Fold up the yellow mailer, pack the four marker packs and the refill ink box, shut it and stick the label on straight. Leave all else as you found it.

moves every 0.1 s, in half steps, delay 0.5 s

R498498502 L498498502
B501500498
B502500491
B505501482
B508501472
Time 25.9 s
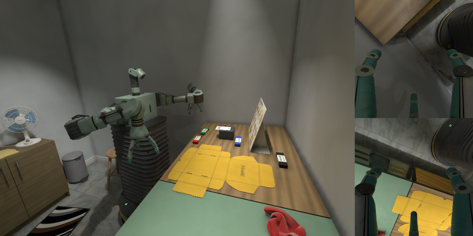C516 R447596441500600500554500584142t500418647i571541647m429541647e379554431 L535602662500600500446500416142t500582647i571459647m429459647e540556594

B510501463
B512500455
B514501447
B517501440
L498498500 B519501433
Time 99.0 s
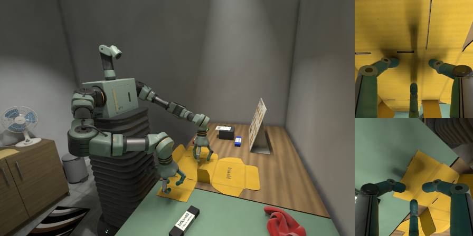C516 R481630408507598516537483591038t500473632i524513632m477513633e412552382 L527633475491598482599510509071t500543645i538478645m463479645e499574548

R500510502 Lt500500501
R500522502
R500534502
R502536500 Li513505503
R502528500
R502514502e509504504
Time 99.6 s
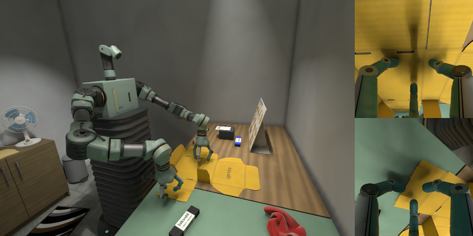C516 R480632407507599516538483591038t500473632i524513632m477513633e411553382 L527633475491598482599510509070t500543645i538478645m463479645e499574548

R504504511
R509502523 Li513505502
R512502530
R513502534t500498502
R512502526 Lt500499500
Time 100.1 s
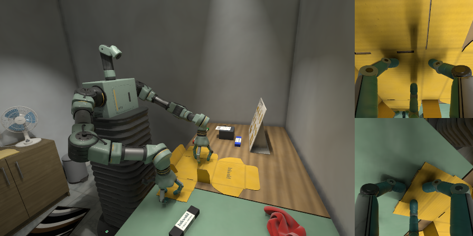C516 R480637407507599516538483591038t500474632i524513632m477513633e412556384 L527633475492598482599510509070t500543646i538478646m463479645e499574548

R508502521504498499500t500500502 Li512505502
R505498515511498496500t500503501
R504492511521498492500t500505501 Lt500499501
R504484509529500490500t500506500
R504476509534500487500t500508499 Lt500499501
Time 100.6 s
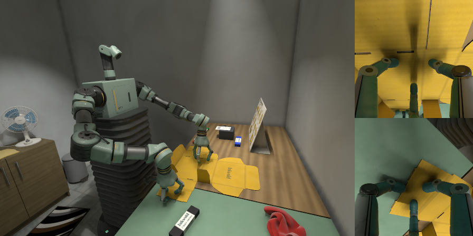C516 R481637409507599515538484591039t500472632i524513632m477513633e414556384 L527633475492598482599510509070t500543646i538478645m463479645e499574548

R504466511536500486500t500509498 Li511506503
R507460513536500484500t500511497
R508456519532500485500t500512496
R511454524530498488500t500513495
R515454534526498488500t500514494
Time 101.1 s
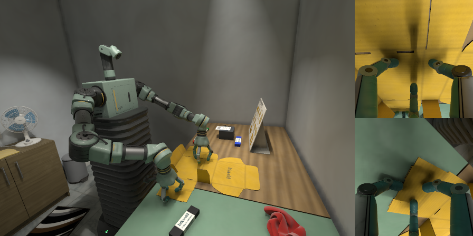C516 R481636410510597523537475589042t500467635i524513632m477513633e410557383 L527633475492598482599510509070t500543645i538478645m463479645e499574548

R518456539525498491500t500514494 Li510506503
R522462547521498492500t500512496
R522468549519500492500
R522474549t500501502
R520480547t500497504
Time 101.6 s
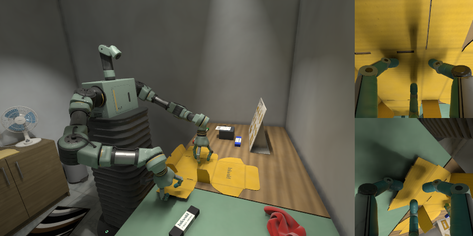C516 R481628411517589542534455582041t500469634i524513632m477513633e404556381 L527633475492598482599510509070t500543646i538478645m463479645e499574548

R518498545498498502500t500494505
R517518541489498506500t500493506 Lt500499500i510507503
R512544530478498511500t500491506 Li509507503
R508562519470500514500t500490506
R504560509464500516500
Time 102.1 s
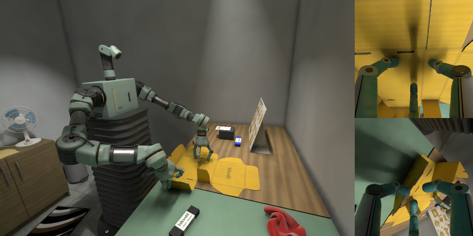C516 R485621418522583552532444576031t500483627i524513632m477513633e405556381 L527633475492598482599510509070t500543646i538478645m463479645e499574548

R504552507462500516500t500497501
R507528515466500513500
R511502522475500509500t500501499e546480515
R515474534485500505500t500503499 Lt500498500
R519458541t500504498
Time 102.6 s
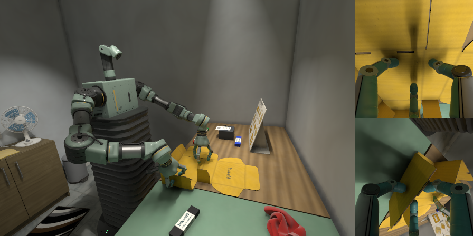C516 R487627424517589543534454582039t500472634i524513632m477513633e412557384 L527633475491598482599510509070t500543645i538478645m463479645e499574548

R523452552t500505498 Li508507502
R527452560t500507497
R528460566t500510497
R529468570t500512496
R529478570t500507498i499499500m502499499 Lt500498501
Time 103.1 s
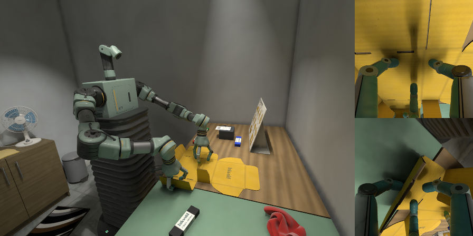C516 R487631425510596526537472589041t500468635i524513632m477513633e418555386 L527633475491598482599510509070t500543645i538478645m463479645e499574548

R528488566t500508498i495497498m506496497 Li506505503
R522500555t500508500 Li506504503
Rt500508501 Lt500497500
Li505503503
Lt500496500i505502503
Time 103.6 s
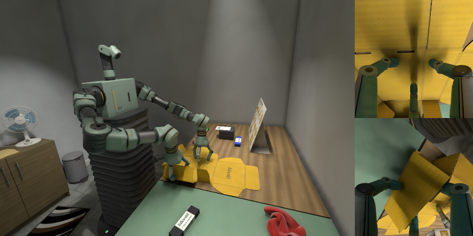C516 R491622433510597523537475589044t500465633i524514632m477514633e426549389 L527633476492598483599510509071t500544645i539481645m463479645e499574548

R505522515
Li504502503
Li504501503
R504518509508502500500t500505502i499498499m501497499 L495530507t500496500i504501504
R495502487511514502500t500502501i500499500m500499500 L495506507i503500504
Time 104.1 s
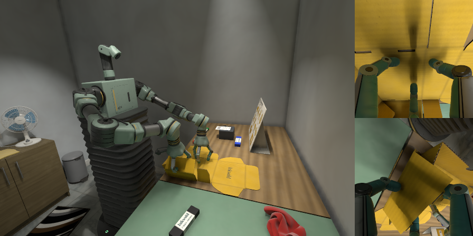C516 R494618439510597522537476590040t500464629i521514631m481514631e430548391 L527633476492598482599509508071t500544646i539481645m463479645e499574548

R484480464511526506500t500499501i501501500m499500500 L494476509494500501500t500494496i497502498m503502495
R480448453512538510500t500497503i502502500m497501500 L485440526485506497500t500492492i490504488m510506487
R479414459510544510500t500496505i504503500m496502500 L472404543478512490500t500491488i491503487m510506489e512494600
R487394484506546511500t500496506i504503500m496503500 L458378564470518486500t500491491i491503490m509505493
R499396513506546511500t500492513i513507513m486507513 L446380574470520484500i497500497m503501498
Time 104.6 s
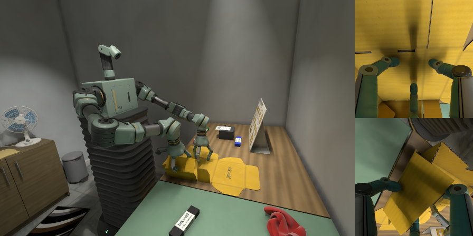C516 R494618440510597522537476590039t500465628i521513631m481514631e430548391 L527633476492598483599509508070t500543646i539480645m463479645e499574548

R523430544504546511500t500493512i510505512m489505512 L440396586470520482500i497501499m503502499
R545468568505546513500t500496509i508503510m490503510 L432420594470520484500t500500502i496502498m504502498
R556504584505546513500t500501503i504501504m495502504 L423450602472520483500t500503503i491505496m508505496
R559526590505546513500t500501501 L414472606472520481500t500502500i499501500m500501500e435518652
R552546583504546511500t500502499i502501501m498501501 L400490600473520479500t500498497m498499501e418526648
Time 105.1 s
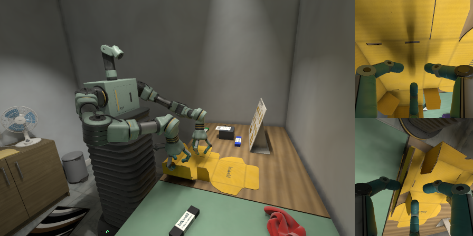C516 R492607433510596525560474575048t500460634i525516632m477516632e424538385 L523620482495596473600506501043t500529634i526485633m475485633e501572566

R542564573506546511500m499500501 L389506586473520479500t500497497
R527584552506546511500 L389530554473520477500t500498499
R517598531506548511500 L400560521473518477500
R509608514504548511500 L429592500472518475500
R503610504504544511500 L460610496475516477500
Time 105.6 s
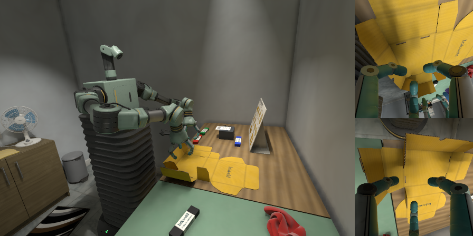C516 R499602445510596525581478555069t500456646i536521645m464521645e435535392 L511608498501590456599494490034t500530635i520488631m480489631e496572590

R498596502504532507500 L484590499482510481500
R496578501 L493554504
R496562501
R496554499
R498538498 L498500498
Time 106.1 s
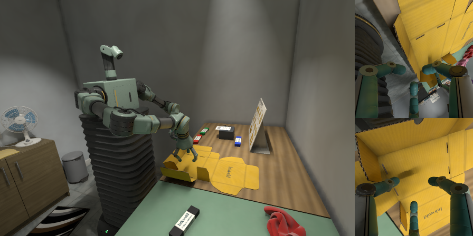C516 R506620455510596526596485522069t500457645i537521645m463522646e443547403 L491617507508578439594474479037t500527633i523487632m477487632e471584612

Rt500500501
Rm498500501
hold
Rt500499502m497499502
hold
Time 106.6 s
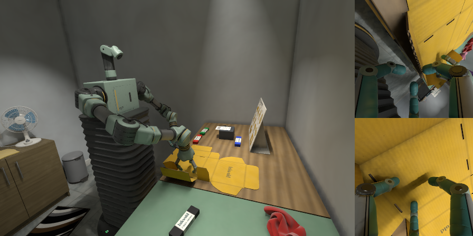C516 R506633455510596526598486511069t500457644i537521645m464521645e443553405 L490626507511574433592466478037t500527633i523487632m477487632e465587614

Rm496500503
Rt500500503
Rm495500503 L502498498
L503500495
Le497506495
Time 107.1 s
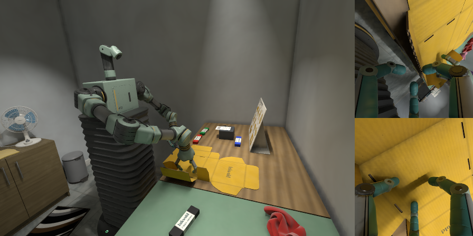C516 R506633455509596525599488511069t500457644i537521645m465522644e444553406 L490626507511574434592466478038t500527633i523487632m477487632e466587614

Rm494501502 L501500496
hold
Rt500500501m493501502
hold
Rm492501503
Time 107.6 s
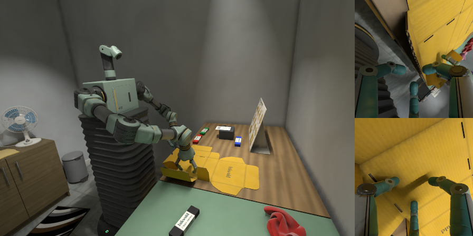C516 R506633455509597525599488511068t500457646i537521645m465521645e444553406 L491626507511574434592466478038t500527633i523487632m477487632e466587613

L513502512500504500500
L539508539500510500500
Rm491502503 L562506555500512500500
L572492544500512500500
Rm490502502 L565478519500514500500
L553472497500518500500
L538472484500522500500
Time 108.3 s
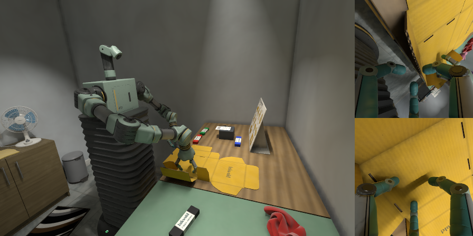C516 R506633455509597524599488511069t500457646i537521645m465521645e444553406 L491626508510574433591466477038t500527633i523487632m477487632e466586614

Rm489503502 L530474479500526500500e539490472
Rt500501500 L523476475500528500500
Rm488503502 L519478472500528500500
L515478466500528500500
Rt500501501m488504502 L513478463500528500500
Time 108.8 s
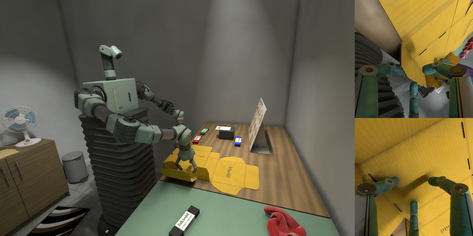C516 R506633455509597524599488511069t500457646i537521645m465521645e444553406 L503625514504574433589466468038t500527633i523487632m477487632e474577617

L508480462500528500500
Rm487504502 L504482458500530500500
Rm487504503 L497486458502530500500
L495488456502530500500i498502499
Rt500501502m486504503 L491490457500530500500
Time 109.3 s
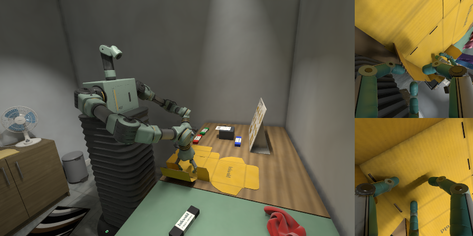C516 R506633455510597524599487512069t500457645i537521645m464521645e444553406 L507620509491574433581466452039t500527633i524486633m477487632e481576610

L485494458500532500500
Rm485505503 L481496459500532500500i497503499
Rt500501501 L478498462500532500500
L474500463500532500500
L471504467500532500500
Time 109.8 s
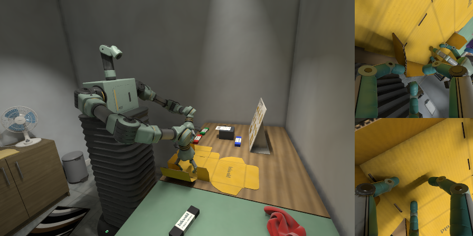C516 R506633455510597524599487512069t500457645i537521645m464521645e444553406 L507618502480574436572467439039t500527633i525485633m477487632e487576602

Rm484505502 L468508472500530500500
L466508474500530500500i499500500
L463512477500532500500
Rm483505502 L455518481500534500500i500499500
L452520485500532500500
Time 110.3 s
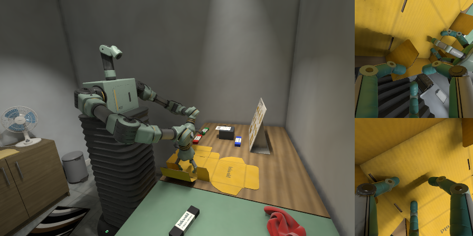C516 R506633455509597524599487512069t500457646i537521645m464521645e444553406 L503617495467574442557466425037t500527633i523487632m477487632e492577592

Rm483506502 L453522491i501499500
Rm482506502 L464518495
L477512499i501499501
Li501499501
hold
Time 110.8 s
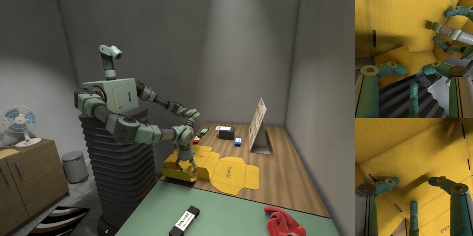C516 R506633455509597524598487512069t500457645i537521645m464521645e444553406 L495620490454574451537466414036t500527633i522488632m477487632e494579582

Rm481506502 Li501499501
hold
hold
Li501498501
Rm480507502
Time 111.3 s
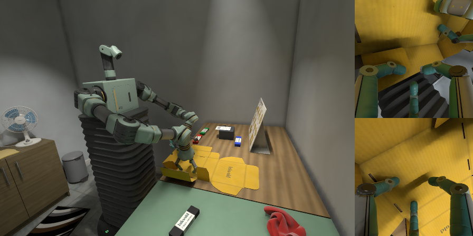C516 R506633455510597524598487512069t500457645i537521645m464521645e444553406 L489622490450574454531466411037t500527633i523487632m477487632e493581582

L500502500
hold
Rm479507501
hold
L502500500i501499500
